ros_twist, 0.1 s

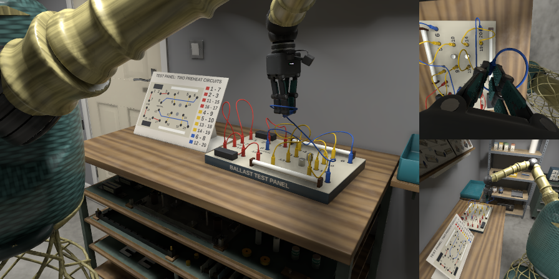R 702 -208 234, 0 -12 -99, -100 3 0, 11. Base. Camera 55 -824 441, 51 80 -33, 84 -55 -2

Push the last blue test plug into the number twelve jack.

twist: {linear: {x: 0.068, y: 0.200, z: 0.009}, angular: {x: -0.42, y: 0.11, z: -1.25}}
gripper: {position: 0.000}
cmd_vel: {linear: {x: 0.000, y: 0.000}, angular: {z: 0.00}}
